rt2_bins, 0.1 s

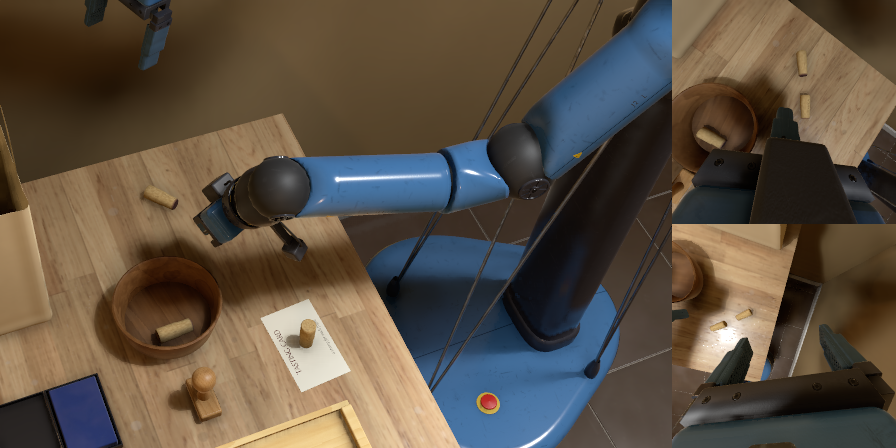R 676 -217 234, 24 3 -97, 44 -89 8, 94. L 639 21 93, 23 -48 -85, -90 -43 0, 0. Camera 955 859 1359, -31 -50 -81, -91 41 10

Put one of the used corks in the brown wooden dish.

0 128 128 128 128 128 128 0 120 123 126 128 128 135 146
